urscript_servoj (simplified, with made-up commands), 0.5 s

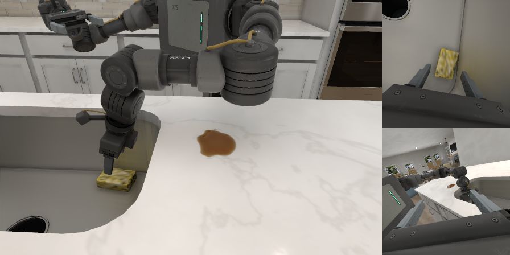R joints 58 44 -33 115 -49 32 -96, 468 -99 1098, -9 99 -7, 99 8 -9, 110. L joints 82 36 -87 96 -70 0 -82, 554 178 796, 8 -33 -94, -78 -61 15, 73. Torso joints 629. Camera 771 721 1216, -58 -64 -50, -74 67 1
right: servoj([1.0075, 0.7644, -0.5719, 2.0107, -0.8496, 0.5551, -1.6820])
right: rq_move(0)
left: servoj([1.4328, 0.6338, -1.5170, 1.6834, -1.2212, -0.0048, -1.4282])
left: rq_move(86)
set_torso([0.629])

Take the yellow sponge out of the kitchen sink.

left: servoj([1.3175, 0.5940, -1.5562, 1.6240, -1.1232, -0.0862, -1.5057])
